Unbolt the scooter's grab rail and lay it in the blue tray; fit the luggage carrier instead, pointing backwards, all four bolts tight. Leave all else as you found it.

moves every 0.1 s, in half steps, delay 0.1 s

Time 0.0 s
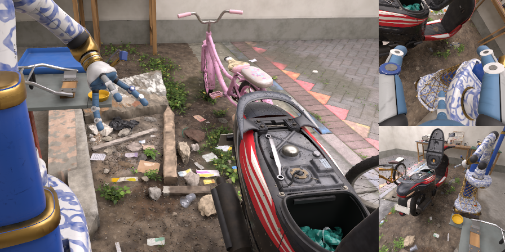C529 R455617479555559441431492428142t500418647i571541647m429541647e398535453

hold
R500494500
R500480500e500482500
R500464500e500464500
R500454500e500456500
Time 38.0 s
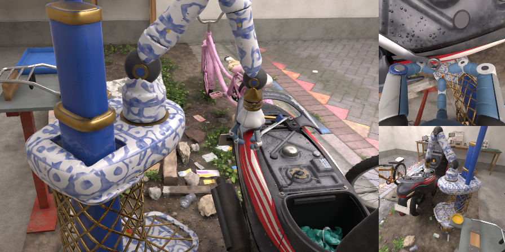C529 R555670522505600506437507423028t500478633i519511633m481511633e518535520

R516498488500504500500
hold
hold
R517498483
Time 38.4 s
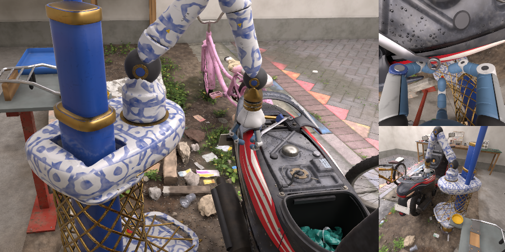C529 R555670522504600505438507422028t500478633i519511633m481511633e518535521

R520498480502502499500
R521500479t500501500e504504480
R524500479500502500500e504506483
R527498479e505506488
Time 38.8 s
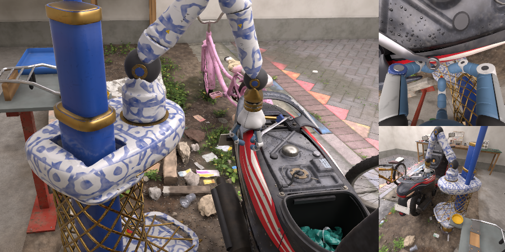C529 R555670521503600505441506420030t500476634i519511633m481511633e518535519

R529498478502504499500e506504489
R524498479502504499500t500505497e505504488
R524492479502506499500t500507495e501502489
R526492478503508500500
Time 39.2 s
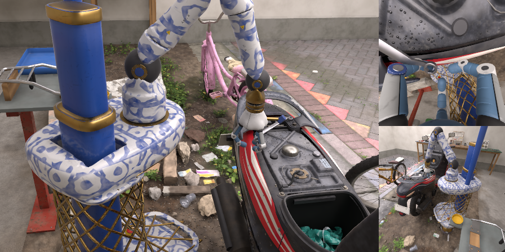C529 R557671520504600505444506418032t500473636i519511633m481511633e519536518

R527494476503508500500t500509494
R530492474503506500500t500509493
R535492473503506500500t500510493
R538492470504508499500t500511492
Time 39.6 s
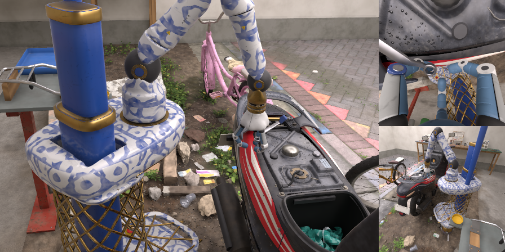C529 R558671519504600504449505414031t500474635i519511633m481511633e520537518

R541490467506510500500t500511492
R544490465506512500500t500511492
R548490461506512500500t500512491
R505502496501500502500m499500500 B500500500
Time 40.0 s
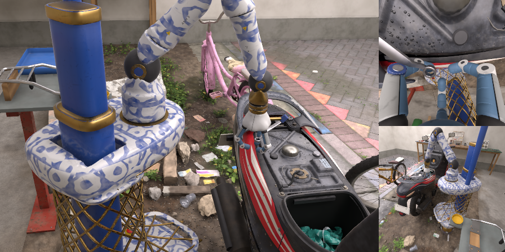C529 R560672518505600503457505410030t500475633i519511633m481511633e520537517

R497500500
hold
hold
Rt500506497
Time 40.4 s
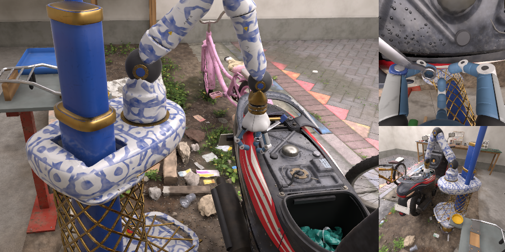C529 R559672519505600502458504410027t500480629i519511633m480511633e521537519

R506494492507516502500t500506498
R503494495510538502500t500505498
R500494497513556502500t500504499
R499494498510546502500
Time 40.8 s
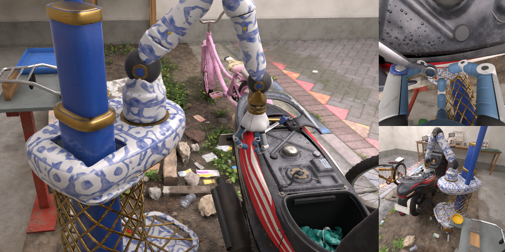C529 R557672520504600505441506420027t500481630i519511633m480511633e520537519

R502496499507526502500t500502500
R500496500507518502500
R495494504506518500500t500501500
R492494507504518502500t500499500
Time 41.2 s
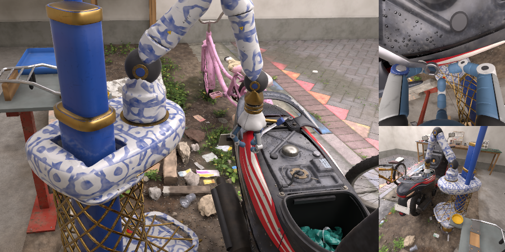C529 R555672522505600506432507427027t500481631i519511633m480511633e519536520

R489494509504516502500
R488494513504514502500t500498501
R489494515t500498501
R491496514t500498501
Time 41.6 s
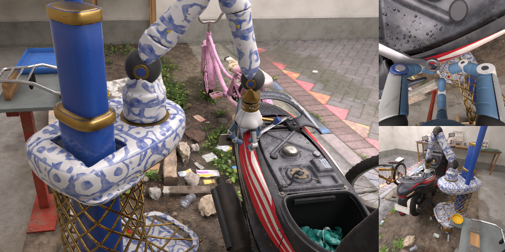C529 R553671525505600507426508433028t500479632i519511633m480511633e518535522

R492498509500502500500
Rt500499500
Rt500499500
hold
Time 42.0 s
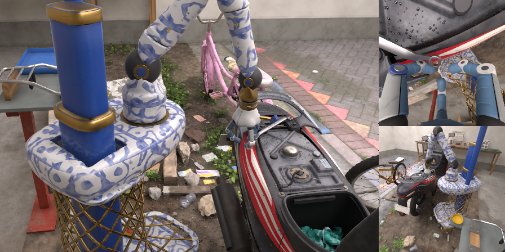C529 R552671526505600507426508433029t500478632i519511633m480511633e517534523

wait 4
R499500498497496500500
R500502494497492500500
R503500492497492500500
R506498489
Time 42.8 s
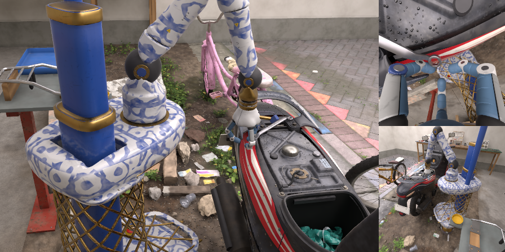C529 R552671525505600506428507431029t500478632i519511633m480511633e517535523

R509494489500496500500
R509494489500496500500
hold
Rt500500501
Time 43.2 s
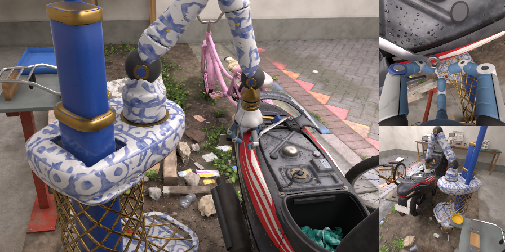C529 R554670523504600505431507428029t500478632i519511633m480511633e517534522

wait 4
Rt500499500
hold
hold
R503496497500498500500
R503494497
R505494496
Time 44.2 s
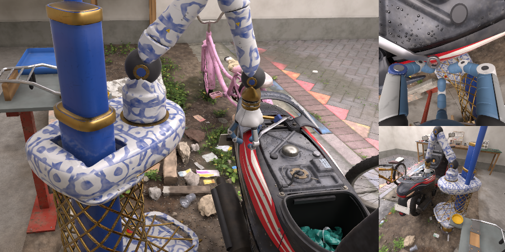C529 R554670523504600505432507427030t500477633i519511633m480511633e517534522

R506496495500498500500
R509498492
R511498491500496500500
R512498490502496499500
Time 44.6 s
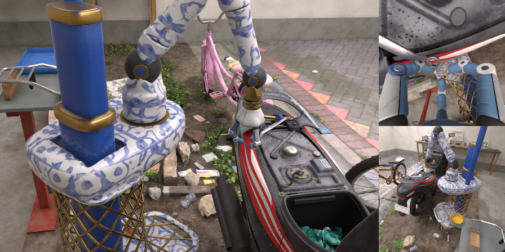C529 R554669522504600505434506426030t500477633i519511633m480511633e517534522

R512498490502498499500t500501499
R511498491
hold
hold
hold
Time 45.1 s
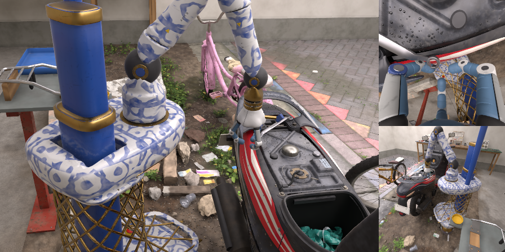C529 R555669521504600506435507424030t500477633i519511633m480511633e517534521

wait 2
R512498490500502500500
R517498486500500500500
R518498484500500497500t500502499
R520498483500500497500
R521498482502500499500
